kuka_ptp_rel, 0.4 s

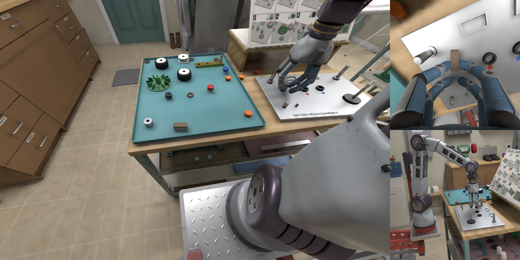R joints 31 3 121 0 57 83, 654 -204 35, -1 0 -100, -40 -92 0, 12, tips 18 -14 147, 18 15 147, -18 13 145, -18 -12 146. Torso joints 156. Base. Camera 318 179 317, 57 -9 -81, -16 -99 0

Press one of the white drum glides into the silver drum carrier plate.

PTP_REL {A1 1.17, A2 0.37, A3 -4.58, A4 0.04, A5 4.19, A6 7.04}
GRIP(0.0)
SET_thumb({thumb_x 0.0, thumb_y 8.5, thumb_z -4.3})
SET_index({index_x 0.0, index_y -11.6, index_z -6.1})
SET_middle({middle_x 0.0, middle_y -11.7, middle_z -6.1})
SET_ring({ring_x 0.0, ring_y 12.1, ring_z -6.1})
